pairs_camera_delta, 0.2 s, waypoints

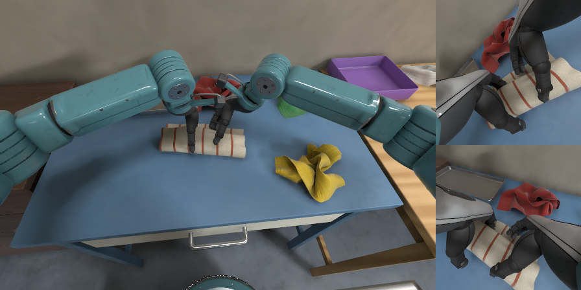R -7 -37 568, -46 79 40, -9 -49 87, 80, tips 15 -1 125, 21 94 126, 4 94 125. L -69 -20 560, 3 83 56, 8 56 -83, 76, tips 15 -1 124, 21 -93 126, 4 -92 125. Base. Head -6 54. Camera 1261, 0 -58 -81

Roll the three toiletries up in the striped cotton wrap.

R: position x=+0 y=+1 z=+2 grip=+1 thumb thumb_x=+0 thumb_y=+0 thumb_z=+0 index index_x=+0 index_y=+0 index_z=+0 middle middle_x=+0 middle_y=+0 middle_z=+0 | L: position x=+0 y=+0 z=+0 grip=-1 thumb thumb_x=+0 thumb_y=+0 thumb_z=+0 index index_x=+0 index_y=-1 index_z=+0 middle middle_x=+0 middle_y=+0 middle_z=+0 | base forward=+0 left=+0 turn_left=+0.0
